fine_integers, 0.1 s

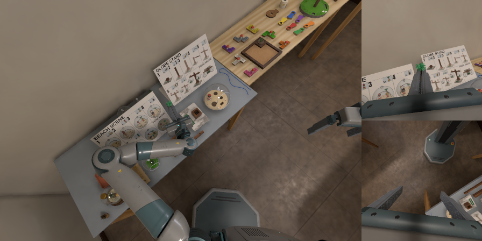R 499 -250 1227, 0 0 -100, 0 100 0, 128. L 659 408 1086, 87 45 -17, 46 -89 0, 5. Base. Camera 259 242 1898, 36 11 -93, 8 -99 -9
49873,-24952,122736,-8,-31388,39,12800,65861,40773,108559,-21365,-5205,-17908,457,0,0,0

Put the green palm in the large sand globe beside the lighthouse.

49816,-24949,122751,-3,-31395,26,12800,66840,33849,106897,-21420,-5942,-17169,0,-21,-5,-2
